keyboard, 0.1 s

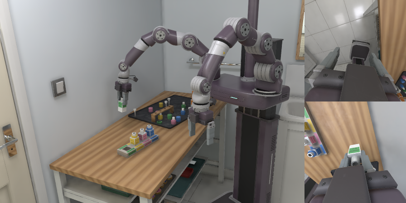R -207 546 1618, -12 99 -1, -76 -9 65, 36. L 175 530 1066, 0 100 0, -58 0 82, 94. Base. Camera 742, -2 32 95, 100 5 0

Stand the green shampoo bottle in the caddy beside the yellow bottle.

R> x5 B 12 24 0.0
